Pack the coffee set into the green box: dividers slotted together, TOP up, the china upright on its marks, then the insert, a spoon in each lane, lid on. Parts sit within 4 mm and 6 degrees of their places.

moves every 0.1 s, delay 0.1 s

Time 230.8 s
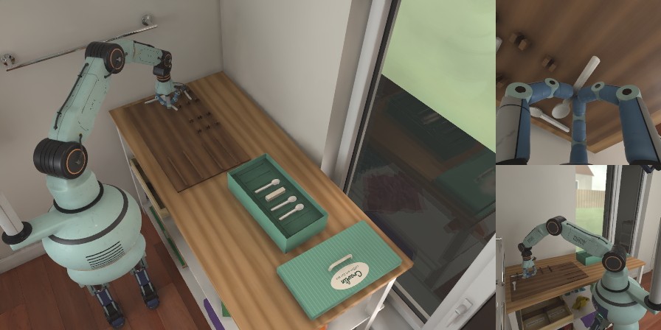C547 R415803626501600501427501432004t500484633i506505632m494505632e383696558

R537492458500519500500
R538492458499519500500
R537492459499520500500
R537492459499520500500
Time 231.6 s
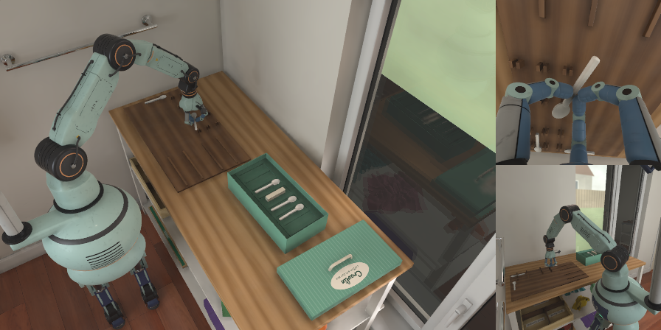C547 R448796588500600501401500485004t500484633i506505632m494505632e399680541

R537492458499520500500
R538493458500519500500
R538493458500519500500
R538492458499520500500
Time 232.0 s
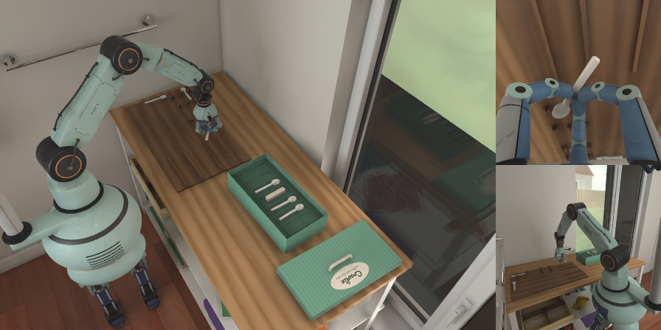C547 R465793570501600501401500515004t500484633i506505632m494505632e407677531

R538492458499520500500
R538492459499520500500
R537493459499520500500
R538493458500520499500
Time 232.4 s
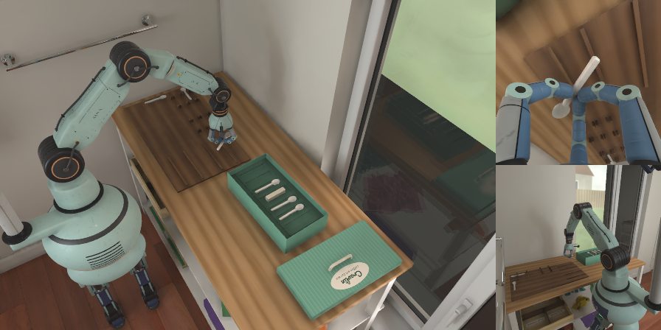C547 R481789551500600500410500544004t500484633i506505632m494505632e416677522

R537493459500519499500
R538492458499519500500
R538492458499520500500
R537494459500519499500
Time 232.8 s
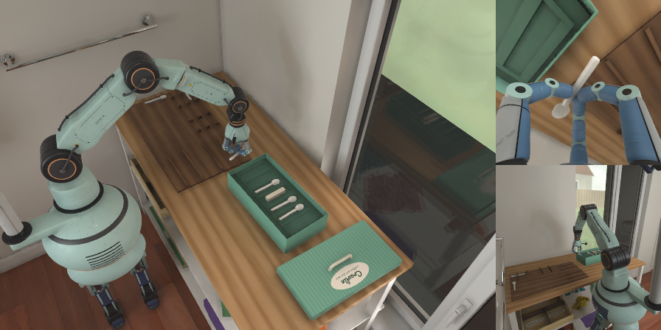C547 R498786532500600500427500569004t500484633i506505632m494505632e425679512

R529502467500515499500
R520509477500511500500
R511510489500506500500
R504508497
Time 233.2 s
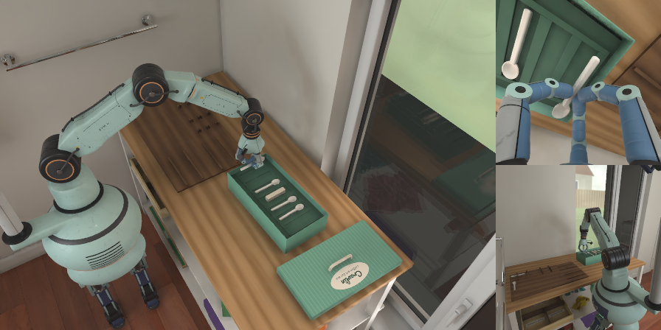C547 R509787519500600500443500582004t500484633i506505632m494505632e432685504

hold
hold
hold
hold
R499510500
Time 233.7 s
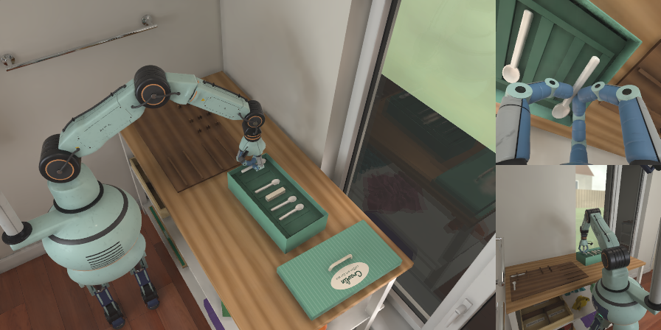C547 R509788519500600500444500583004t500484633i506505632m494505632e434686504

R499519499499499500500
R500520499
R500515500
R500509500
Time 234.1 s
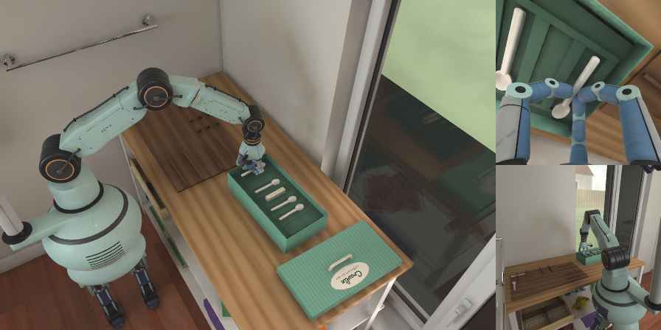C547 R509795519500600499443500582004t500484633i506505632m494505632e435689504

hold
R500500500
hold
hold
R500499500t500505497i497497497m503497496
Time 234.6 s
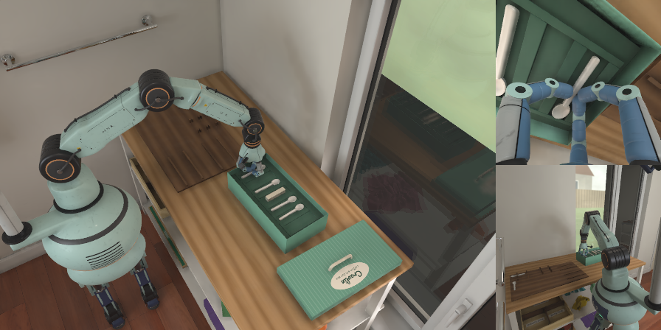C547 R509797519500600499443501582004t500484633i506505632m494505632e436690504

Rt500501498i504501499m496501499
R500497500t500499499i509504500m492504500
R500495500i509504501m492504501
R500492500t500498501i508503502m493503501
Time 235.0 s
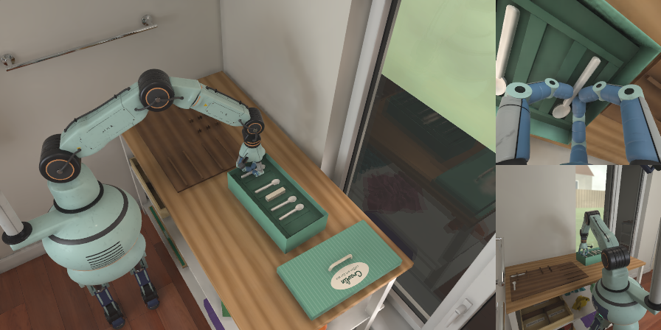C547 R509796519500600499443501582008t500484632i509506631m491506632e435690504

R500488500i503501501
R499482501m499500500
R496477504
R483480518501501501500
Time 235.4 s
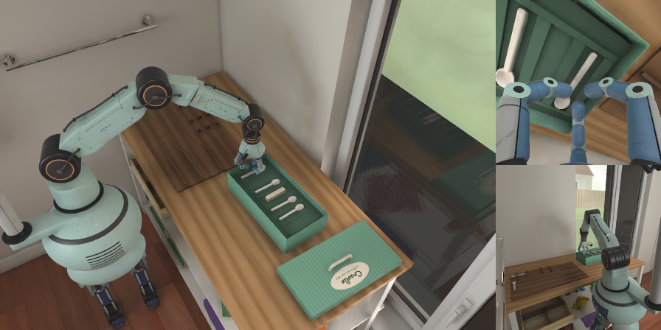C547 R509791519500600500443501582019t500482633i515509633m485509633e434687504

R469489534503501502500t500501500
R461498544503501502500
R459505545503501502500
R458507547504500502500
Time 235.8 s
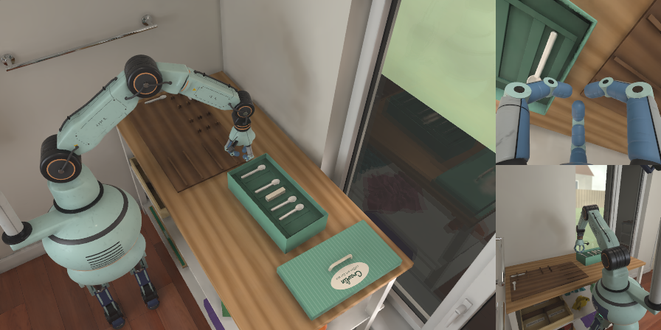C547 R497786532499600503444497583018t500483633i515509633m485508633e426680510

R458507547504500503500
R458507547503501503500
R458506546503501503500
R458507546504501502500
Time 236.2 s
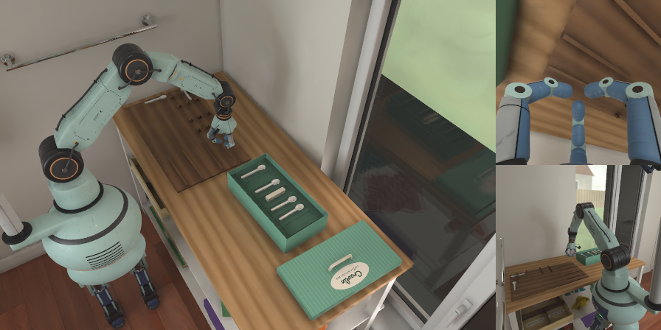C547 R479789553496600507445491583018t500483633i515509633m485508633e417676519

R459507545504501502500
R458507546504501503500
R458506547504501503500
R459506547504501503500
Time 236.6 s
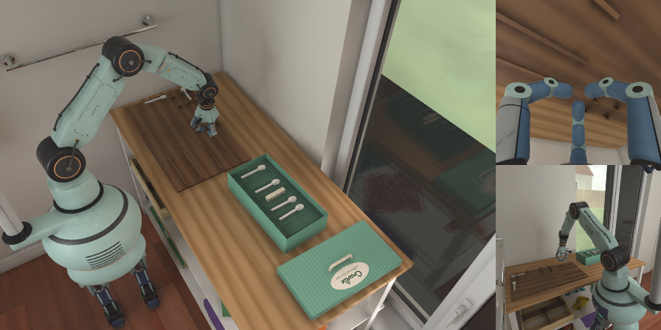C547 R460792574493599513447485583018t500483633i515509633m485508633e409676529

R458507547504500503500
R458507546504500502500
R458507547504501502500
R459507546504501503500
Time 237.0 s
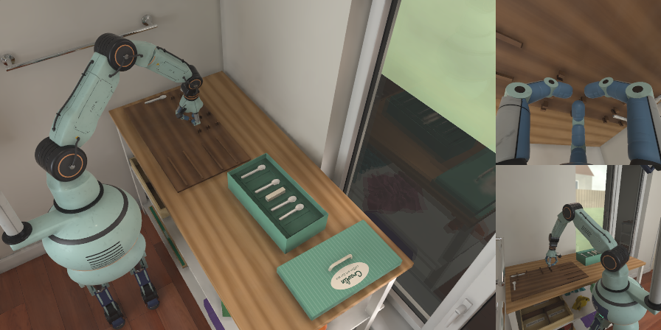C547 R442795595490598518448479583018t500483633i515509633m485508633e400678538

R458508547504501503500
R459507546504501502500
R458507547504501502500
R459507547504501502500
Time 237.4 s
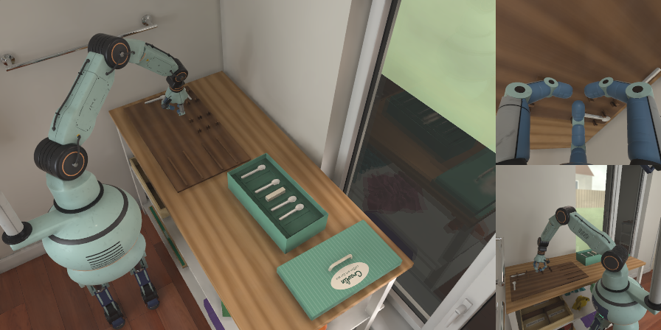C547 R423798616486596523450473582018t500483633i515509633m485508633e392683547

R459507547504501503500
R459507547504500503500
R460507545504500502500
R466506538503501502500
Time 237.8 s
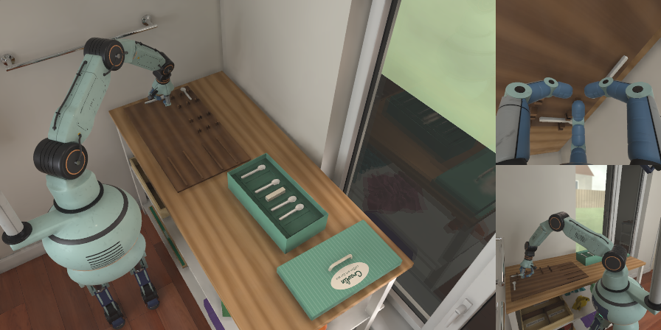C547 R405801637483595528452468582018t500483633i515509633m485508633e384692556

R474505529503501502500
R486505517
R496505506
hold
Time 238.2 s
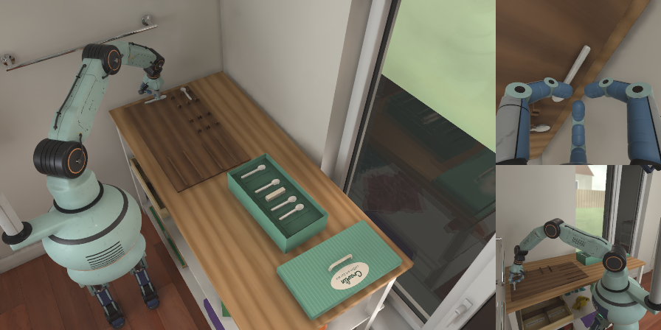C547 R393803650482593531453464581018t500483633i515509633m485508633e379700561

R501501500
hold
hold
R501508500
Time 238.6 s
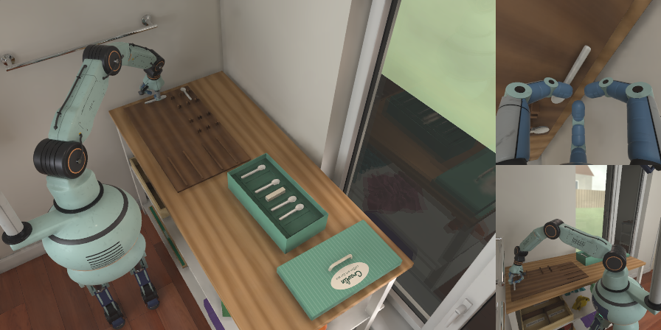C547 R393804650481593531453464581018t500483633i515509633m485508633e379701561

R501515499500499500500
R500517499
R500514500
R500508500
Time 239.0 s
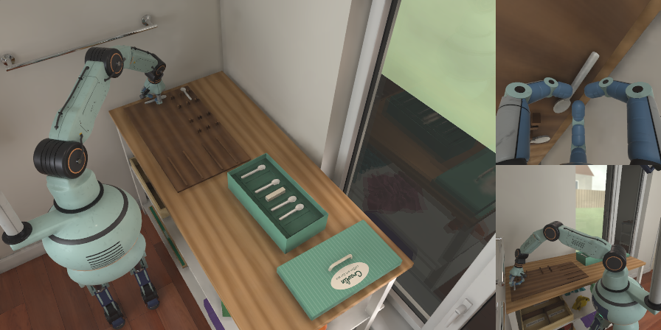C547 R393810650481593531453464580018t500483633i515509633m485508633e380704562

hold
Rt500499500
hold
Rt500504500i495498500m504498500
hold
R500502500i495498500m504498500
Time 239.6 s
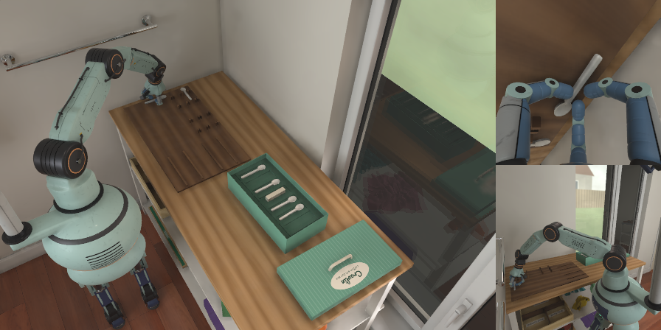C547 R393811650481593531453464580014t500485632i514508633m487508633e380705563

Rt500499501i495497500m505497500
Rt500499500i495496499
Ri495496499m505496499
Ri495496499m505496499
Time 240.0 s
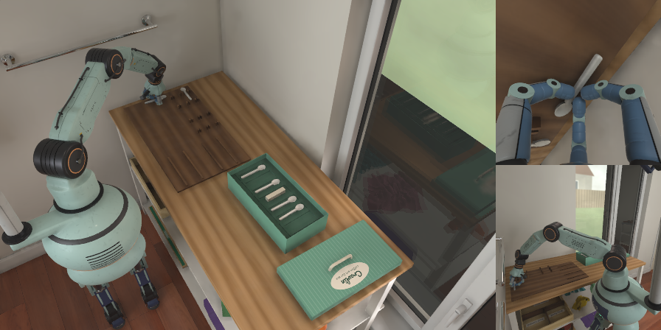C547 R393811650481593531453464580008t500486632i509507634m491507634e380705563

Ri495496499m505496499
Rt500502500i497497497m503497497
Rt500504498i495495494m505496494
Rt500506497i493494492m507494492
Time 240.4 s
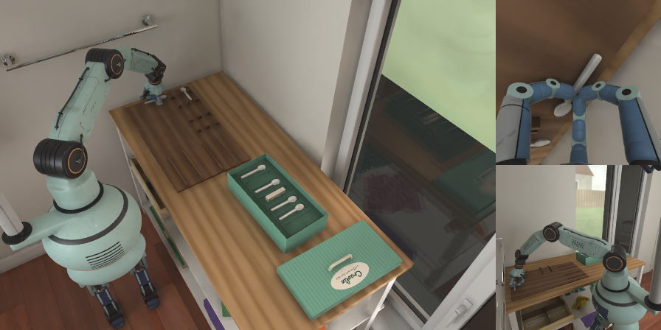C547 R393811650481593531453464580006t500485632i507506634m493506634e380705563

Rm507494493
R500502500
hold
R500503500
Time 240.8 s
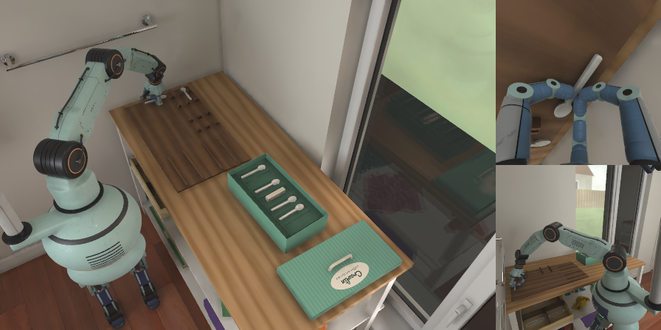C547 R393811650481593531453464580005t500486632i506506633m494506633e380705563

hold
hold
hold
hold
hold
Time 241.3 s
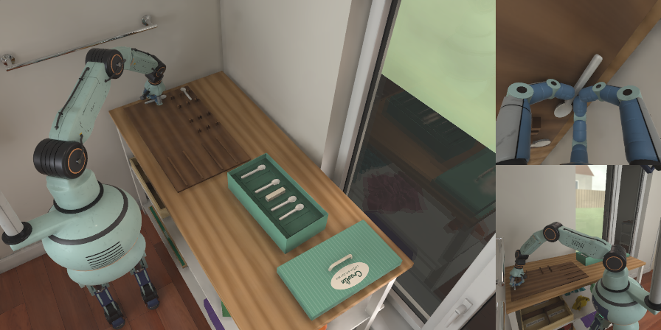C547 R393811650481593531453464580005t500486632i506506633m494506633e380705563

R500501500
R500495500
R500488500
R500482500
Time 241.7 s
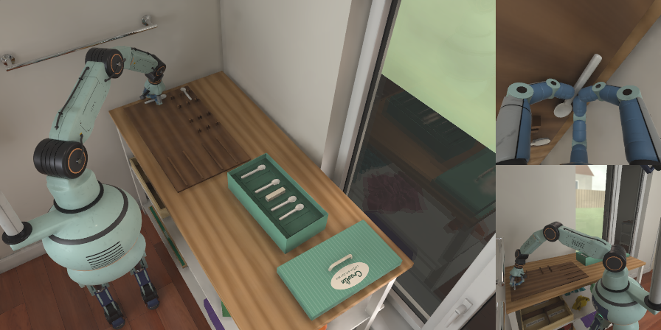C547 R393810650481593531453464580005t500485633i506506633m494506632e380704563

R500480500
R500487501
R500495501
hold
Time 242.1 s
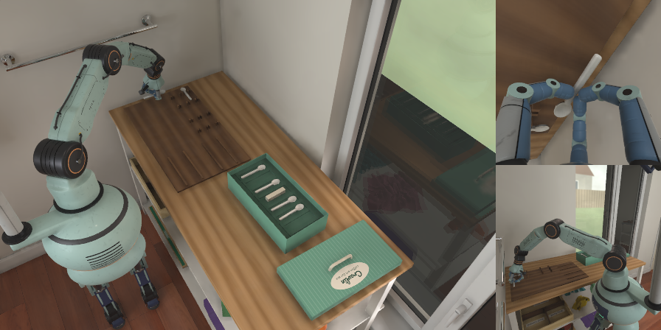C547 R393803650481593531453464580005t500485633i506506633m494506632e379700561

hold
R510498489
R520497477499500499500
R528495467498500499500
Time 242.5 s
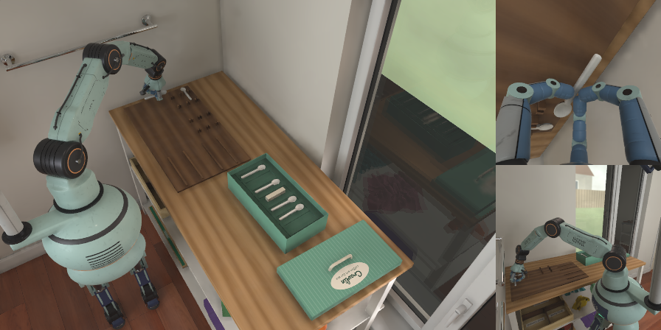C547 R396803647481593531453464580005t500485633i506506633m494506632e380699560

R534494462497500499500
R537494459497499498500
R537494458497499498500
R537494458496500498500
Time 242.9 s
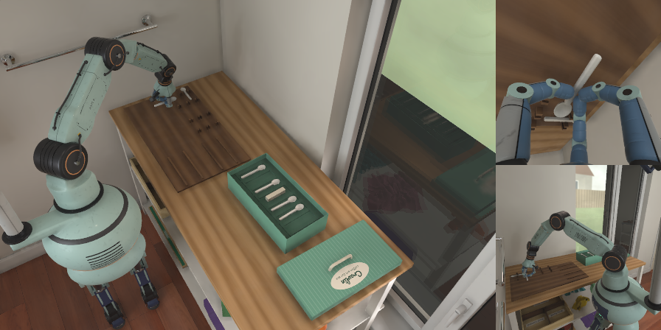C547 R411800630483595528451468581005t500485633i506506633m494506632e386690554

R537494458496500498500
R537494459497499498500
R538494458497499498500
R537494459496499498500
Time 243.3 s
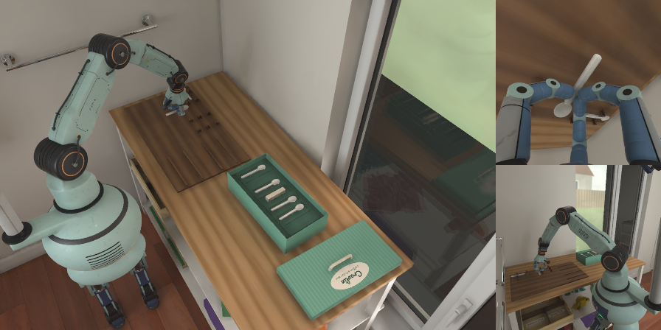C547 R427798611486596524450472582005t500485633i506506633m494506632e393682546

R537493458496500498500
R537494459497500498500
R537494459497499497500
R537494458496499497500
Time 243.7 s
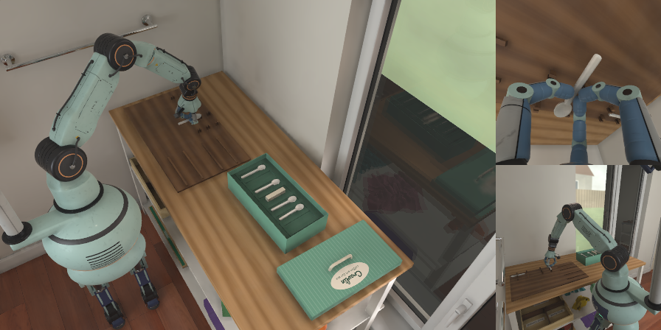C547 R444795593489597520449477583005t500485633i506506633m494506632e401678538

R536494459496500498500
R537494459497500498500
R537494459497500498500
R537494458497499498500
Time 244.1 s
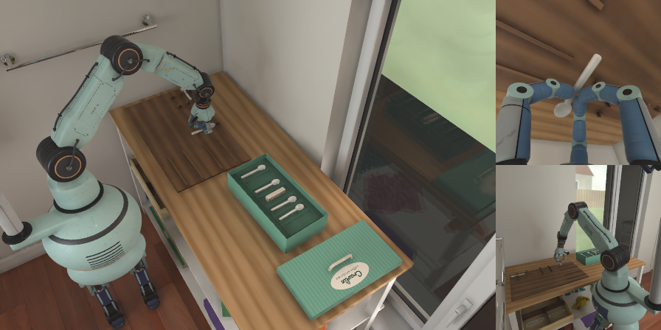C547 R460792574492598516448482583005t500485633i506506633m494506632e408676529

R537494458497499498500
R537494459497500498500
R537494459496500498500
R537495460497500497500
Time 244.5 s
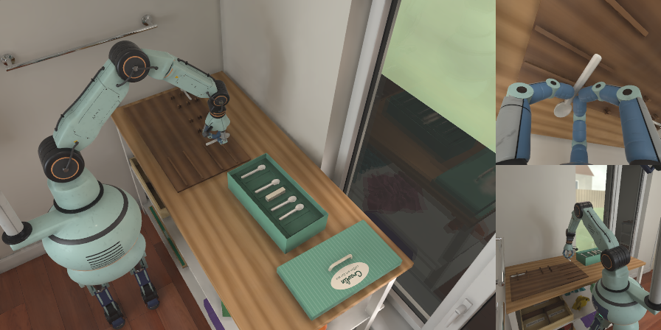C547 R476790555494599511447487584005t500485633i506506633m494506632e416675521

R537494459497500497500
R537494459497499498500
R537494459497499498500
R537494459497500497500
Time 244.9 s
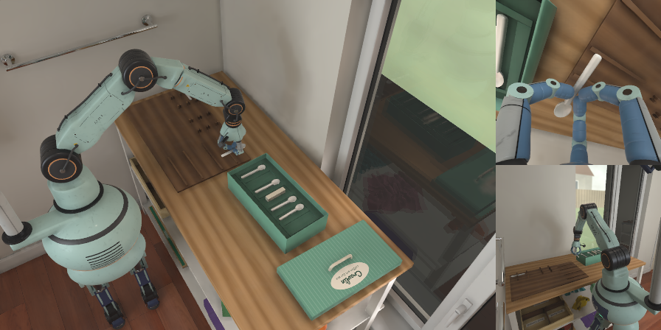C547 R493787537497600507446492584005t500485633i506506633m494506632e423678512

R538494458497500497500
R537495458497500498500
R535496461497500498500
R529503468497500498500
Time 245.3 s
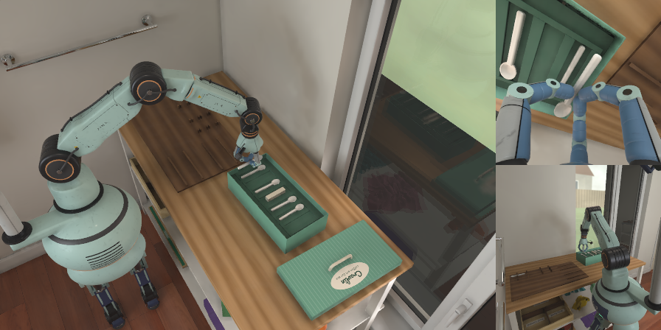C547 R509784518500600503446497584005t500485633i506506633m494506632e431683503

R521510477498499498500
R511511489
R503507497
R500503501
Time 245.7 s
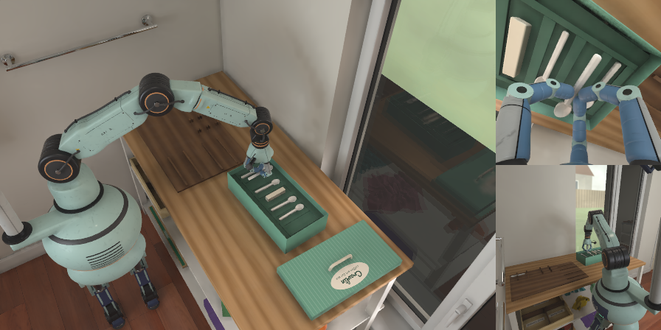C547 R516788510501600501445500583005t500485633i506506633m494506632e437689498

R499501501
hold
R500500500
R500501500
R500510500499500501500
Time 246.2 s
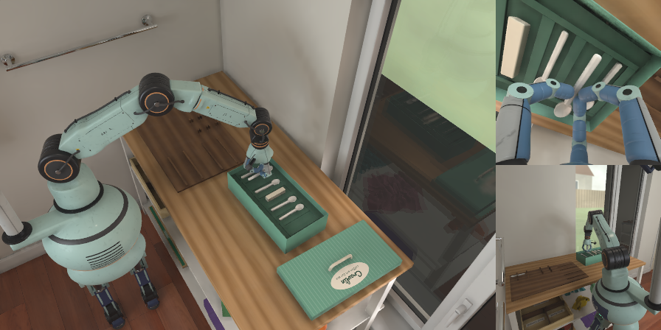C547 R516788510502600501445500583005t500485633i506506633m494506632e437689498

R500518500498499502500
R500520500499499502500
R500516500
R500509499
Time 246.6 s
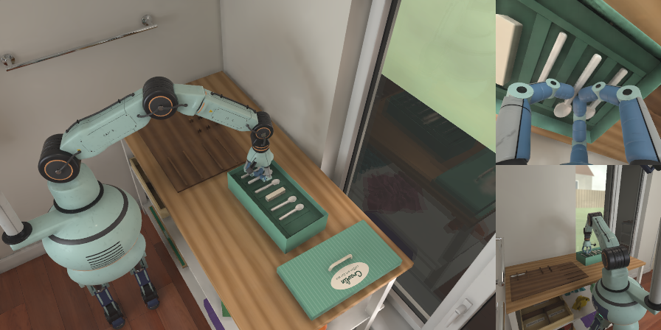C547 R516794510500600499444500583005t500485633i506506633m494506632e439694499

hold
hold
Rt500506496
Rt500505497i495496496m504496496
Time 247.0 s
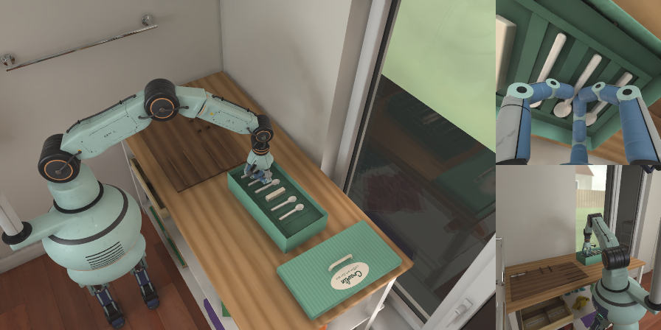C547 R516797510500600499444500583004t500485633i506506633m494506632e440695499

Rt500502499i498499499m502499499
R500499500t500499500i501501500m499501500
R500497500t500496500i503502500m497502500
R500495500t500494500i505503500m496503500
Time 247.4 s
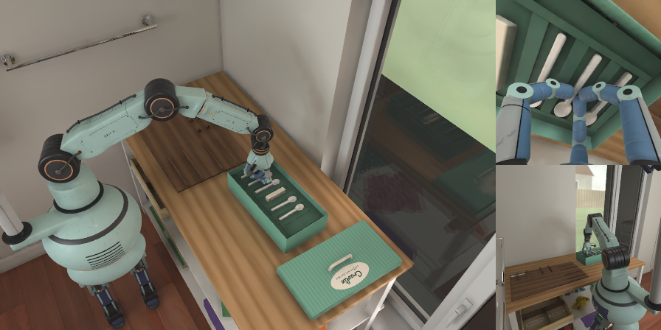C547 R516796510500600499444500583006t500485633i507506633m493506632e440695499

R500492500t500497500i507503500m493503500
R500489500t500501500i506502500
R500482501t500502500m495501500
R498478505500501500500i502500500
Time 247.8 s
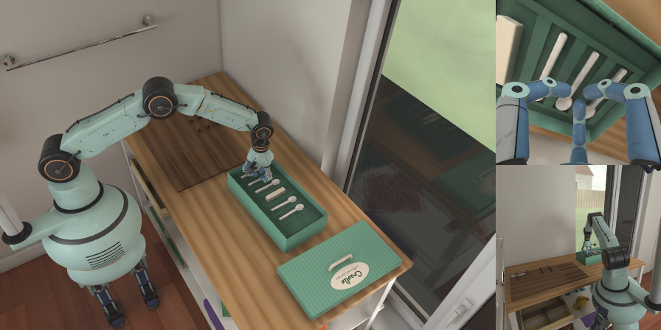C547 R516792510500600499444500583017t500482633i513509633m487509632e439693499

R488481520501506499500
R478488536502512498500
R473496547502516497500
R471504550502517497500
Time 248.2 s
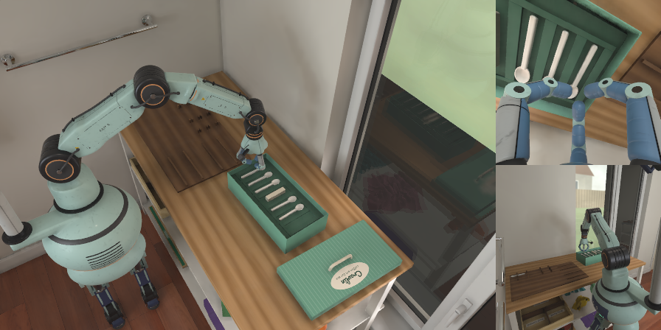C547 R510785521502600501455500589018t500482633i515509633m485509632e433686503

R470507551503517498500
R470507552504517498500
R469507551504517498500
R469507552504517498500
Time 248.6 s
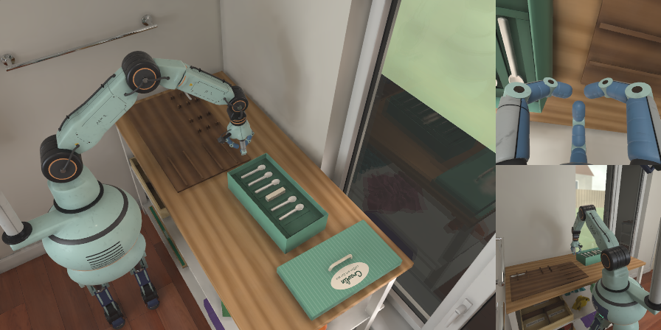C547 R497788544507600505480497598018t500482633i515509633m485509632e425681514

R470506552504516498500
R470506551504516498500
R469507551505517498500
R469507553505517499500
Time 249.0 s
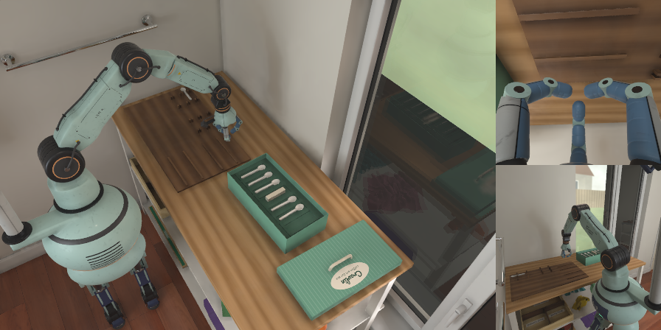C547 R484791567512599508505491600018t500482633i515509633m485509632e416679525

R470507552505517499500
R470507551506517499500
R470507551506516499500
R470507552506517499500
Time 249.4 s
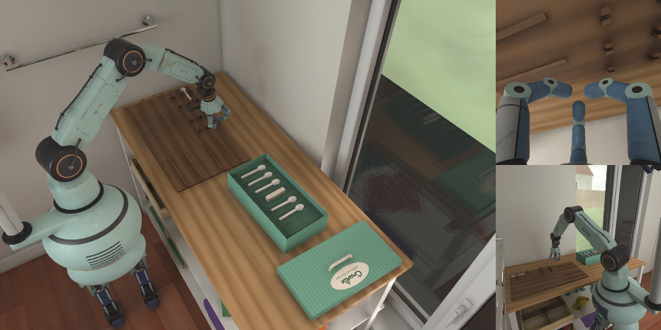C547 R471794590517598512530483594018t500482633i515509633m485509632e408682536

R470508552506517499500
R470507551506516499500
R470507552506516499500
R470507553507517500500
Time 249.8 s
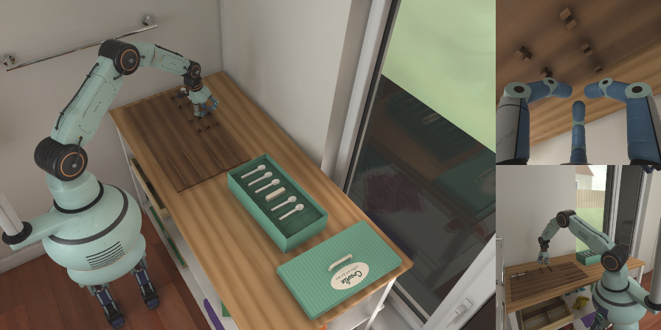C547 R458797614522596515552475582018t500482633i515509633m485509632e400688546

R469508552507517500500
R469507552508516500500
R471507551508515500500
R472507549507515500500
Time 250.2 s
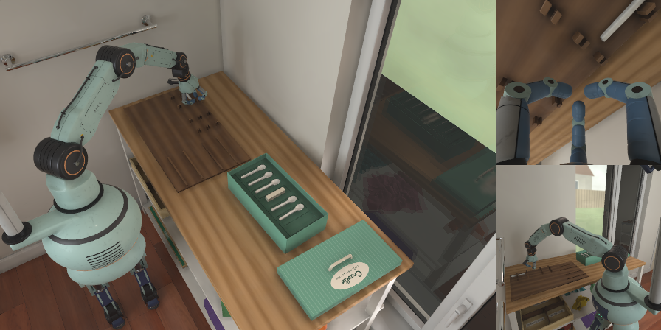C547 R444800637526595519570468564018t500482633i515509633m485509632e392699556

R475507543506513500500
R481505534506510500500
R490505518504506500500
R497506506
